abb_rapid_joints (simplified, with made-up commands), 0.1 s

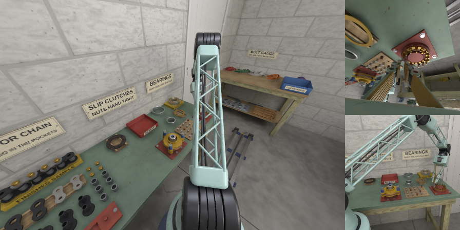R joints 57 55 72 -8 92 -10, 402 -651 80, -45 45 -77, -70 -71 0, 13. Torso joints 27. Base. Camera 36 144 670, 51 -60 -61, -76 -65 0
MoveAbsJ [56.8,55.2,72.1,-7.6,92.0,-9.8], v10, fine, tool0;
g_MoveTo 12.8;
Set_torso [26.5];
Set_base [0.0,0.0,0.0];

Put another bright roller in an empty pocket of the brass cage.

MoveAbsJ [56.8,55.5,72.5,-7.6,91.1,-9.7], v80, fine, tool0;
g_MoveTo 8.8;
Set_base [0.0,-0.2,0.0];
